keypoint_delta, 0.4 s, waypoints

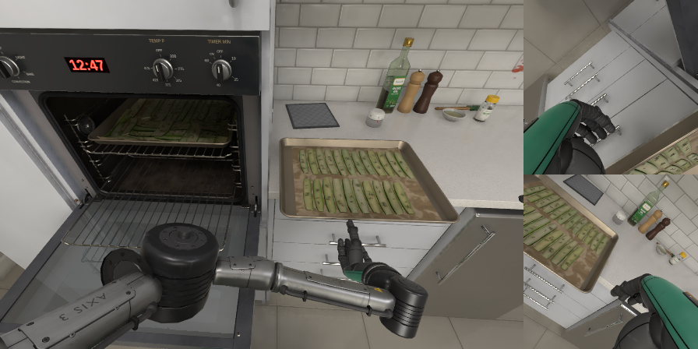R 483 327 246, 0 100 0, 6 0 100, 96, tips 15 -12 123, 21 104 125, 4 106 125, -13 107 122, -28 104 102. L 200 492 333, 4 1 100, 0 -100 1, 57, tips 15 -11 124, 21 -83 126, 4 -82 125, -12 -83 122, -27 -85 109. Camera 1428, 0 67 74, 100 0 0

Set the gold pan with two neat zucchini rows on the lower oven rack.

R500500500t500500500i500501500m500500500r500500500 L512499603500504500500495500t500500500i500500500m500500500r500500500
